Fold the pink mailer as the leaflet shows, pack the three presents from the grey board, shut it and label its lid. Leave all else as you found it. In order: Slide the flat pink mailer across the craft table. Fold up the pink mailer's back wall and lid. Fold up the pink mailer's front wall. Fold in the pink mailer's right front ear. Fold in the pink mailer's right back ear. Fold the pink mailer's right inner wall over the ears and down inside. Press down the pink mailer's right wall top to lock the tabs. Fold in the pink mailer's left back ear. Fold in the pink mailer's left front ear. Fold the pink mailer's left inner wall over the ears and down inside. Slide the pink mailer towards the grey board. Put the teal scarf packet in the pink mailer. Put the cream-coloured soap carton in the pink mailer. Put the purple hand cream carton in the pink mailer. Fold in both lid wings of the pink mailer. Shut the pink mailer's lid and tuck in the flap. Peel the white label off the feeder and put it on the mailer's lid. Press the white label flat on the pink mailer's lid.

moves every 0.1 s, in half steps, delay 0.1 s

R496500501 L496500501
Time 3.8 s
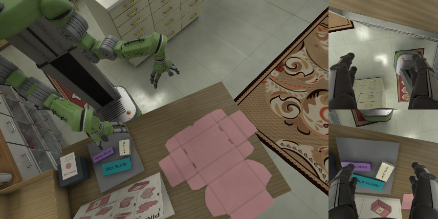C567 R414692297500600500584500554126t518426647i518574647m482574647r482426647e348650334 L477698379500600500416500446126t518574647i518426647m482426647r482574647e410663406

B500502500
B501505499
B502511498
B504517497
B505523496
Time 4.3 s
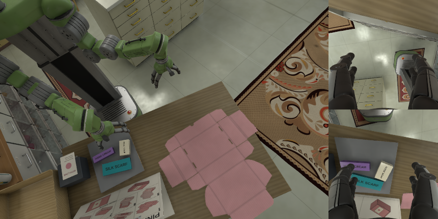C567 R415692297500600500584500554126t518426647i518574647m482574647r482426647e350650334 L479697379500600500416500446126t518574647i518426647m482426647r482574647e411663407

B506529495
B507534494
L497500495 B508539494
B509543493
B510547491
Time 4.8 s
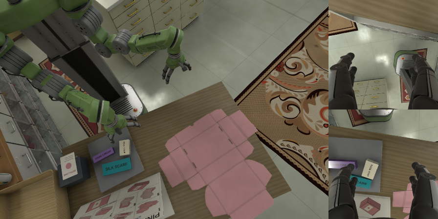C567 R430691303500600499585500552126t518426647i518574647m482574647r482426647e363649339 L495698385500600499415500448126t518574647i518426647m482426647r482574647e426663410

B511550490
B511554490
B512558490
B512560490
R491502504 B512562490
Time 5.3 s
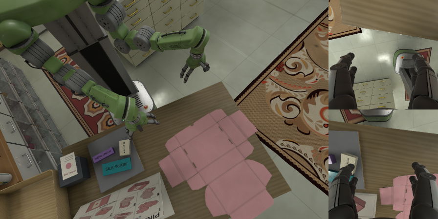C567 R453691307500600500587500549126t518426647i518574647m482574647r482426647e385650347 L520701386498600501413499451126t518574647i518426647m482426647r482574647e450663416

B513563489
B514565488
R494502501 L497482496 B514565488
B513565488
L496478503495498495500 B513563488
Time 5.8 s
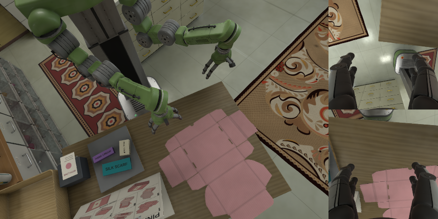C567 R481693313500600500589500545126t518426647i518574647m482574647r482426647e414650356 L551701389498600501411499455126t518574647i518426647m482426647r482574647e482663423

B513562489
L513496512498500498500 B513561490
L516512507 B512560491
R505504497 L506512501 B512558490
B512554490
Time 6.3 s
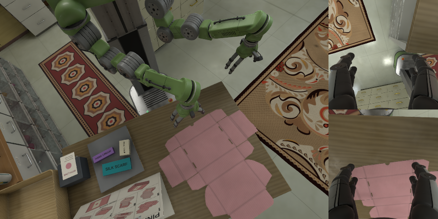C567 R505692319500600500591500542126t518426647i518574647m482574647r482426647e445649364 L579698392500600499410500457126t518574647i518426647m482426647r482574647e515663428

B511549491
B509545492
L493496504 B508541493
B507537494
B507532495
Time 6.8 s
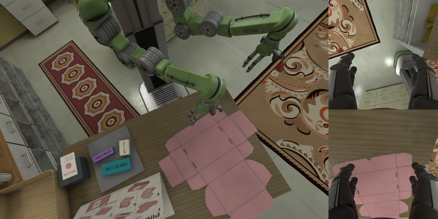C567 R527692322500600500592500539126t518426647i518574647m482574647r482426647e467649369 L603698393500600499408500460126t518574647i518426647m482426647r482574647e540663431

B506527495
B504521496
B503516497
B502510498
hold
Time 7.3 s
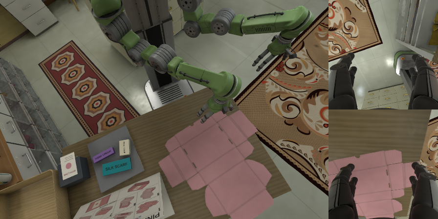C567 R537692323500600500593500538126t518426647i518574647m482574647r482426647e479649372 L615698393500600500408500462126t518574647i518426647m482426647r482574647e552663432

hold
hold
hold
hold
hold
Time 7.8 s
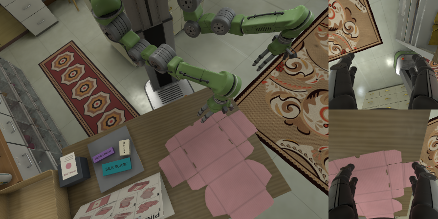C567 R537692323500600500593500538126t518426647i518574647m482574647r482426647e480649372 L615698393500600500408500462126t518574647i518426647m482426647r482574647e554663432

hold
R494502499498496500500
R491508494495492503500
R489514488489486506500
R488518482486480509500
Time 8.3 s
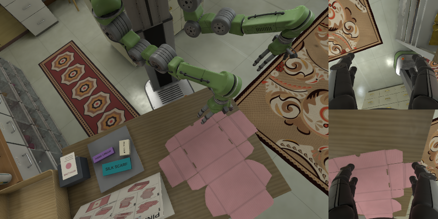C567 R537693322498600497591503541126t518426647i518574647m482574647r482426647e480650372 L615698393500600500408500462126t518574647i518426647m482426647r482574647e554663432

R487524476482474512500e507522505
R484526473479466517500
R479530468476460521500
R478528464473454526500
R475528460470450533500
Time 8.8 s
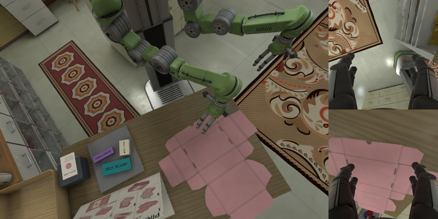C567 R533700314487597477573524563126t518426647i518574647m482574647r482426647e481655375 L615698393500600500408500462126t518574647i518426647m482426647r482574647e554663432

R477522458470444541500
R477518458467438548500
R479510457467434556500
R482502461467432566500
R487490466467432576500
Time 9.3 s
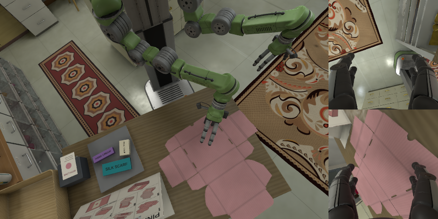C567 R527705302472576442514563576126t518426647i518574647m482574647r482426647e481663381 L615698393500600500408500462126t518574647i518426647m482426647r482574647e554663432

R493480477465430587500
R501468485465432597500
R512456498461434608500
R525444511455438618500
R533438520452444612500
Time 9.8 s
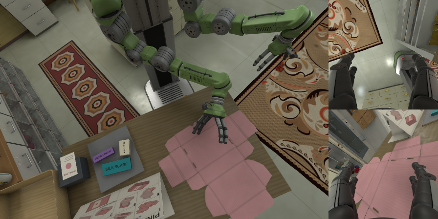C567 R529696296475527407421550536126t518426647i518574647m482574647r482426647e477673390 L615698393500600500408500462126t518574647i518426647m482426647r482574647e554663432

R535434521452450594500
R531436520454456571500
R529438522456458554500
R530440528459458547500
R531438532459458547500
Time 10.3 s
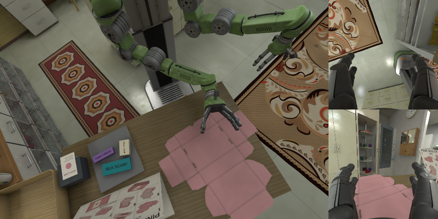C567 R539678301514481403401487488126t518426647i518574647m482574647r482426647e464681398 L615698393500600500408500462126t518574647i518426647m482426647r482574647e554663432

R534434534457462548500
R533428532455466546500
R532426526453468547500e480630490 Le502498498
R526430519451472549500e488628480 Le502496500
R522424526440470556500
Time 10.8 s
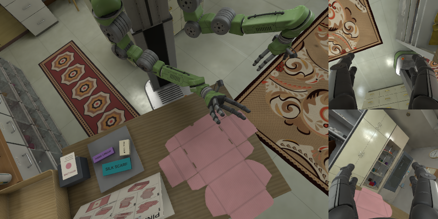C567 R550664308550465421421444474126t518426647i518574647m482574647r482426647e453688400 L615698393500600499408500462126t518574647i518426647m482426647r482574647e554663432

R513428534435470561500
R505464523447480558500
R497488515453486559500
R489504508455488560500
R480520502460490562500e487498478
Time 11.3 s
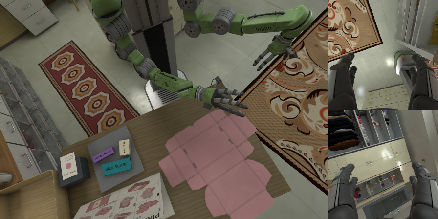C567 R554654314582470452467406501126t518426647i518574647m482574647r482426647e450699395 L615698393500600499408500462126t518574647i518426647m482426647r482574647e554663432

R470532494462492561500e489500478 Le502500498
R459542488464494563500e488498480
R446546485468496562500e488494482
R434552479472500563500e488494482
R425554475474502563500e488496482 Le502500498
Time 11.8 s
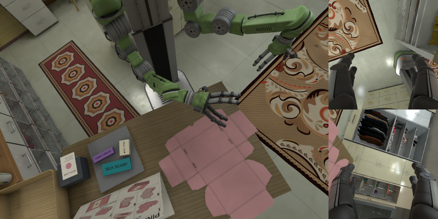C567 R544665312592506461520407532126t518426647i518574647m482574647r482426647e446699391 L615698393500600500408500462126t518574647i518426647m482426647r482574647e554663432

R419552472476502560500e489494486
R410550470480504559500e489494486
R402548470483506557500e489496486
R398542472487506554500e491498486 Le502500498
R397536475489508553500e491494488
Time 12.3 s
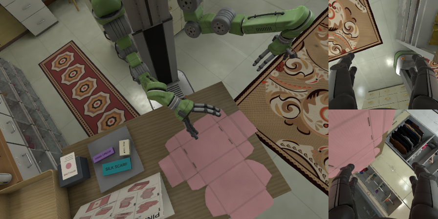C567 R521680304577543453563438546126t518426647i518574647m482574647r482426647e442698388 L615698393500600500408500462126t518574647i518426647m482426647r482574647e554663432

R397530477492508549500e492492489
R398526483493508546500e492494491
R401520486495508542500e494496491
R408516489496510538500e494500489 Le502500498
R414512491499508535500e496496491
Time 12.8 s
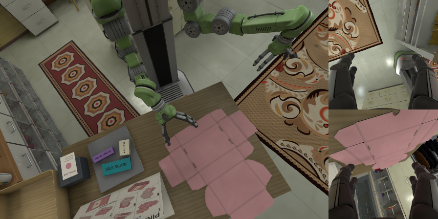C567 R494687298551566444585472545126t518426647i518574647m482574647r482426647e439698386 L615698393500600500408500462126t518574647i518426647m482426647r482574647e554663432

R421508494500508531500e496494493
R430506496499508527500e497496495
R440504498499506523500e497498496
R453502500500504518500e499498496
R464500502501504514500e499498496
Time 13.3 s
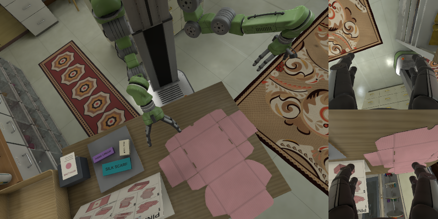C567 R475690296530575441592495540126t518426647i518574647m482574647r482426647e437697385 L615698393500600500408500462126t518574647i518426647m482426647r482574647e554663432

R476500501500504508500e502498498
R486498501501502504500e502498498
Re502500498
hold
R498500502
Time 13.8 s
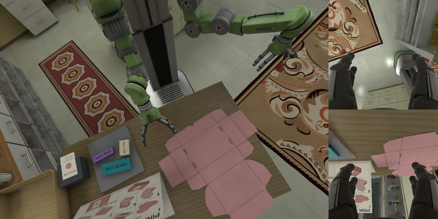C567 R471690296524577441593500538126t518426647i518574647m482574647r482426647e437697384 L615698393500600500408500462126t518574647i518426647m482426647r482574647e554663432

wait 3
R496498503
hold
hold
R500500498t500501500i500499500m500499500r500501500 L493498487495514497500t500499500i500501500m500501500r500499500
R501500494t500503501i500496502m500496502r500504502 L488498472488530492500t500497501i500505502m500505502r500495502
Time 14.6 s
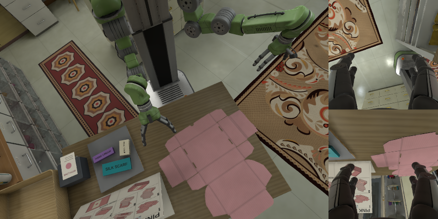C567 R470690297524577441593500538126t518426647i518574647m482574647r482426647e437697384 L615698393500600500408500462126t518574647i518426647m482426647r482574647e554663432

R504500489t500512504i500482505m500482505r500518505 L481498459485542489500t500488504i500519505m500519505r500481505
R505498485t500504500i500496500m500496500r500504500 L480496453483546487500t500496500i500504500m500504500r500496500
R505498485498500500500t500502499 L480496453483548487500t500498499i500501498m500501498r500499498
R505500485t500500498i500503497m500503497r500497497 L480496455485548487500t500499498i500496497m500496497r500504497
R507500484t500501499 L479496457487548486500t500499499i500500498m500500498r500500498
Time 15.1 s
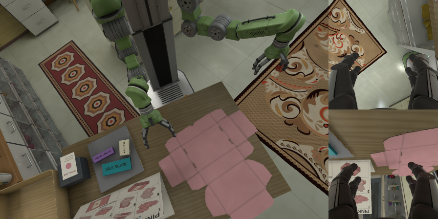C567 R472690293524577441593500538116t518433648i518565649m482565649r482435649e438696382 L611698382507599486400507496116t518567648i518435648m482435648r482565648e551671431

R507502484t500505499i500496499m500496499r500504499 L477496460489546486500t500495499i500503499m500503499r500497499
R506502482t500505499 L477494460489546486500t500496500i500504500m500504500r500496500
R506502482t500507499i500495499m500495499r500505499 L478494462488546484500t500496500i500505500m500505500r500495500
R506502482498500498500t500503500i500496500m500496500r500504500 L478492462490546480500t500497500i500505500m500505500r500495500
R506504482t500504500i500495500m500495500r500505500 L476492464489546478500t500495500i500505500m500505500r500495500e483518497
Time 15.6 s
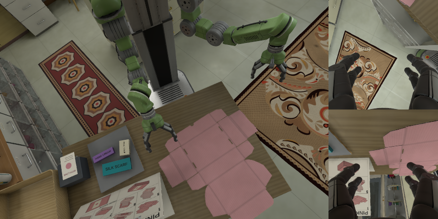C567 R474691288524577440593500538105t518440646i518561647m482561647r482439647e439695379 L606697370512595471411523540107t518562647i518439647m482439647r482561647e549679429

R506504482t500506500i500495500m500495500r500505500e501496496 L476490464491546477500t500492500i500505500m500505500r500495500e485516497
R506502482t500504500i500495500m500495500r500505500e502492498 L475488467493544477500t500491500i500505500m500505500r500495500e490520492
R508504480t500507500i500495500m500495500r500505500 L475490468497544476500t500493500i500505500m500505500r500495500
R508504478t500503500i500495500m500495500r500505500 L475490468499542476500t500494500i500505500m500505500r500495500
R508506480498500498500t500507500i500495500m500495500r500505500 L475490468499542476500t500495500i500505500m500505500r500495500
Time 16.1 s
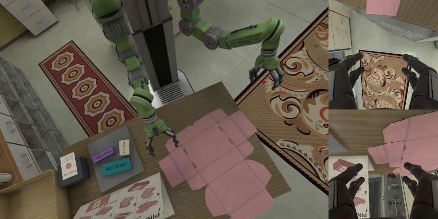C567 R476692283525576440593500538094t518446646i518555647m482555647r482445647e440693377 L600694361517590460437541567091t518552647i518445647m482445647r482555647e546685428

R508506480t500507500i500495500m500495500r500505500 L473490471499544476500t500494500i500505500m500505500r500495500
R508504478t500507500i500495500m500495500r500505500 L472490473499544474500i500505500m500505500r500495500
R510504478498500500500t500506500i500495500m500495500r500505500 L472490475499542474500t500499500i500505500m500505500r500495500
R510506478496500501500t500505500i500495500m500495500r500505500 L472492475499542474500t500496500i500505500m500505500r500495500
R510506478t500506500i500495500m500495500r500505500 L473492477499542474500t500498500i500505500m500505500r500495500
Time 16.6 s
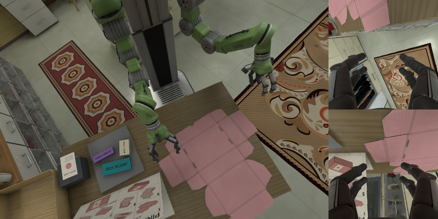C567 R479694276525575439593500538075t518456646i518547647m482547647r482453647e442692373 L593692352521585452482552584077t518545647i518453647m482453647r482547647e543690425

R508506478498500498500i500495500m500495500r500505500 L471492479501542473500t500493500i500505500m500505500r500495500
R508506478t500504500i500495500m500495500r500505500 L470492482501540473500t500496500i500505500m500505500r500495500
R510506478498500498500t500504500i500495500m500495500r500505500 L470494482502540473500t500496500i500505500m500505500r500495500
R509508476498500498500t500504500i500495500m500495500r500505500 L470494484506540472500t500495500i500505500m500505500r500495500
R509508476498500498500t500505500i500495500m500495500r500505500 L470492482506540470500t500495500i500505500m500505500r500495500
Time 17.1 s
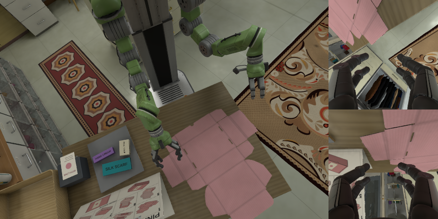C567 R482696270525574438593500538063t518462646i518541647m482541647r482459647e443691370 L587690346522581445522550584064t518539647i518459647m482459646r482541647e540694424

R509506476498500498500t500505500i500493500m500493500r500507500 L470494482506538470500t500495500i500505500m500505500r500495500
R509506476t500504500i500495500m500495500r500505500 L468498476506538470500t500495500i500505500m500505500r500495500
R509508476496500499500t500504500i500495500m500495500r500505500 L470502472506540468500t500495500i500505500m500505500r500495500
R510508478t500504500i500495500m500495500r500505500 L473510459505542466500t500495500i500505500m500505500r500495500
R510508478t500504500i500495500m500495500r500505500 L478516445505542464500t500494500i500507500m500507500r500493500
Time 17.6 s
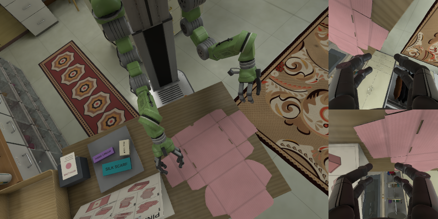C567 R485698263526573436593500538049t518469646i518534647m482534647r482466647e444690366 L579690340524578442562533571050t518532647i518466647m482466647r482534647e537697421

R511506475498500498500t500505500i500495500m500495500r500505500 L486522431507542464500t500494500i500505500m500505500r500495500
R511510475t500504500i500495500m500495500r500505500 L490528424507542464500t500494500i500505500m500505500r500495500
R511510475496500499500t500504500i500495500m500495500r500505500 L496532423504534469500t500495500i500505500m500505500r500495500
R511512473494500499500t500504500i500495500m500495500r500505500 L501532426501526475500t500494500i500505500m500505500r500495500
R510514471493500497500t500504500i500495500m500495500r500505500 L509530435497514484500i500505500m500505500r500495500
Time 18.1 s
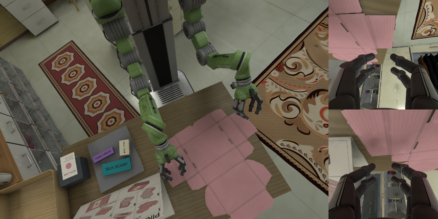C567 R488701255527571435592500538034t518476646i518526647m482526647r482474647e446688363 L576697320526573437591504542032t518522647i518474647m482474647r482526647e536701414

R512514469t500504500i500493500m500495500r500507500 L513528444492506491500t500494500i500505500m500505500r500495500
R512516469495500497500t500504500i500495500m500495500r500505500 L518526449491500496500i500505500m500505500r500495500
R512518471493500497500t500504500i500495500m500495500r500505500 L518526451491498496500t500494500i500505500m500505500r500495500
R512520469493500497500t500504500i500495500m500495500r500505500 L520528451491498498500i500505500m500505500r500495500
R514518468493500497500t500504500i500495500m500495500r500505500 L521528453491500498500i500505500m500505500r500495500
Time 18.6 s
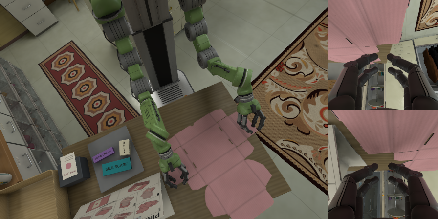C567 R492706247528567432592500538021t518482646i518519647m482519647r482481647e447687359 L580705305528568433593499538017t518514647i518481647m482481647r482519647e536701409

R512516471493500497500t500504500i500495500m500495500r500505500 L522524459491500498500i500505500m500505500r500495500
R510514478t500504500i500496500m500495500r500504500 L520520469i500505500m500505500r500495500
R504506489t500506498i500491497m500491497r500509497 L513510485494498499500t500495498i500506498m500506498r500494498
R500500498t500501500i500498500m500498500r500502500 Lt500499500i500502500m500502500r500498500
Rt500504499i500493498m500494498r500507498 L501500504498500500500
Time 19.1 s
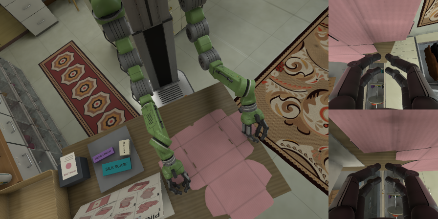C567 R494710240529565430592500538005t518489645i518510646m482511646r482490646e449685356 L585710296529564429593500538006t518510646i518488646m482488646r482512646e538700405

Rt500507497i500489495m500489495r500511495 Lt500502501
Rt500499501i500502501m500502501r500498501
L498498500t500501500
hold
R502504500 L500504500
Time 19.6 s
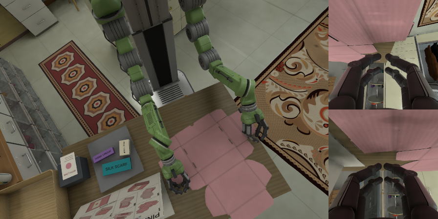C567 R494710240529565429592500538003t518490646i518509645m482509646r482491646e449685356 L585710296529564429593500538008t518512647i518488647m482488647r482512647e538700406

R505514497498500498500 L504514497
R507524494 L507526492
R505532495 L505532493
R498528502500502500500 L499530504
R490518519502502502500 L490514519502500502500
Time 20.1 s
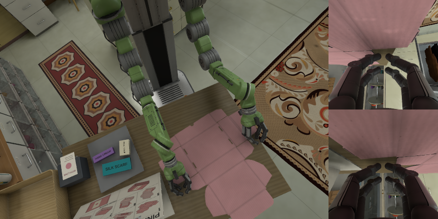C567 R495716239529564429592500538007t518488647i518511647m482512647r482488647e449685355 L586716294529564429593500538008t518512647i518488647m482488647r482512647e538701405

R482506532504500501500e491528516 L484506530505500503500e497502505
R476506542507500503500e494518509 L482506532507500503500e492514512
R473506549509500504500i500501500 L482506530509500502500
R469508558509500504500t500499500 L484506530511500504500
R467508564511500506500 L484506532513500505500
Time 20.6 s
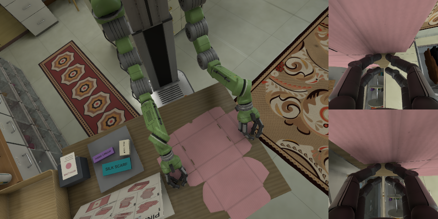C567 R491716248528567431593500537007t518488647i518511646m482512647r482488647e447690360 L582716301528568432593500538007t518512647i518489646m482488647r482512647e537704409

R467508566513500505500 L485506534513500505500
R467508566516500507500 L485506534513500505500
R467508566516500507500i500502501 L483508534515500505500
R467508566516500507500t501500500 L482508532515500505500i500498501
R467508566515500505500 L482508532516500507500
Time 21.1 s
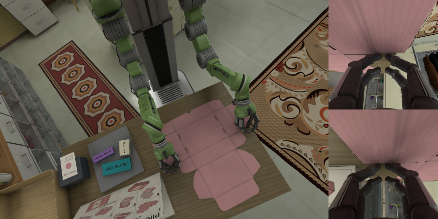C567 R482716264525575439593500537008t518488646i518511646m482512647r482488647e443696369 L578716309525576440593500538007t518512647i518489646m482488647r482512647e536704410

R470508561513500505500 L484508532513500505500t501501500
R474508552513498505500t501499501i500502501 L485508528511500506500
R482508539 L488508521509500504500
R490508520507500503500
Ri500502501 Li500497501
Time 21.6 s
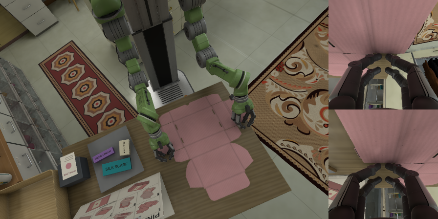C567 R476716276522581445593500538008t518488647i518512646m482512647r482488647e439698376 L575716315522581446592500538007t518512646i518489646m482488647r482512647e535703411

hold
hold
Lt501501501 B496500500
Ri500501501 Li500497502 B485500500
B469500500
Rt501498501 B454500500
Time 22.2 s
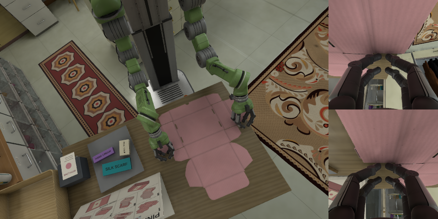C567 R476716277522581446593500537008t518488647i518512646m482512647r482488647e439698378 L574716316522582446592500538007t518512646i518489646m482488647r482512647e534703412

R491508516i500502502 B444500500
Li500496502 B442500500
Li500497501 B446500500
Ri500502501 B456500500
Ri500502500 B470500500
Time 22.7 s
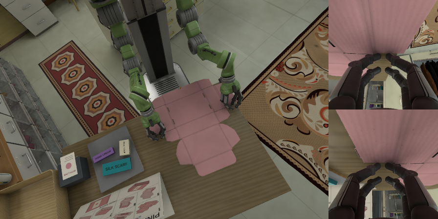C567 R464716305522581446593500537009t519487647i518512648m482512647r482488647e428698403 L563716343522581446592500538010t519512647i518487648m482488647r482512647e524703438

B486500500
Li500499500
Rt500500499
Ri500501500
L498508500i500499500
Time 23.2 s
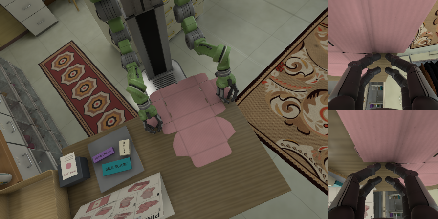C567 R462716311522582446593500537008t519488647i518512647m482512647r482488647e425698411 L561716350522582447592500538009t519512646i518487647m482488647r482512647e521703445

hold
hold
R499494506498500498500t500498501i500504501m500502500r500498500 L506490499499520488500t500506501i500495501m500497500r500503500
R498490511493500497500t500495501i500506501m500504500r500496500 L512480498501542473500
R497482517489500496500i500507501m500503500 L518468496498560464500t499510500i500491500m500492500r500508500
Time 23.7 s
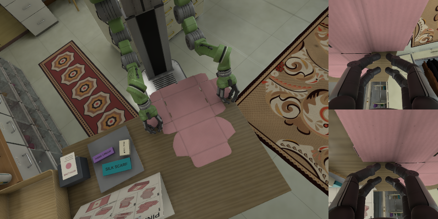C567 R462716311522581446593500537011t519487646i518513647m482513647r482488647e425698411 L562715349521581445595495529013t519514647i518485647m482487647r482513647e521703445

R499476523487500497500t500498500i500502500m500503500r500497500 L520464498498566462500t499501499i500499499m500498500r500502500
R500470531485502495500t500498500i500502499m500504500r500496500 L521464494495560466500t500504499i500495499m500493500r500507500
R501468535482502494500m500503500 L520470490495542478500t500501500i500499500m500497500r500503500
R501472535484500493500t500497500i500503500m500504500r500496500 L515482485494504511500t500505500i500495500m500494500r500507500
R503480532487500495500i500502500m500502500 L508490482493468542500t500502500i500498500m500497500r500503500
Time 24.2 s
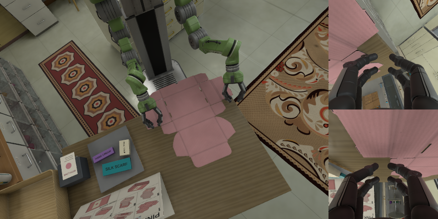C567 R462709318525572435593500537020t519482647i518518646m482518647r482482647e423703419 L567707346513575435594470485026t518521647i518479647m482480647r482520647e526702445

R504488528489500496500t500497500i500503500m500503500r500497500 L503496485492448559500t500503500i500496500m500496500r500504500
R505494525493500495500 L499496488493442563500t500502500
R507496525495500497500t500497500i500503500m500503500r500497500 L500496490493442563500t500503500i500497500r500502500
R510498527496500499500 L499496488492442561500m500498500r500502500
R512500528496500499500t500498500i500502500m500502500r500498500 L501496487493442563500
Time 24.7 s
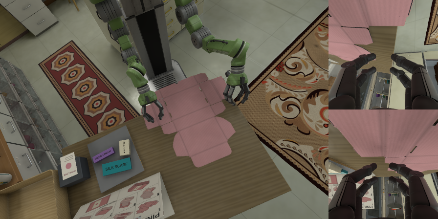C567 R464707325527566430593500536027t519478647i518522647m482521647r482479647e421707428 L567706342504575434592522531034t518525647i518475647m482475647r482525647e530697442

R512500530495500497500t500498500i500502500m500502500r500498500 L501496487495444562500t500501500i500498500m500498500r500502500
R515502532495500497500i500502500m500502500r500498500 L503496487497444564500t500501500i500499500
R517500531t500498500i500502500m500502500r500498500 L501498485499446564500t500502500i500498500m500498500
R520500535496500499500t500498500i500502500m500502500r500498500 L501494485501444565500i500499500m500499500r500501500
R522500534496500499500t500498500i500502500m500502500r500498500 L501494485505444564500i500498500m500499500r500501500
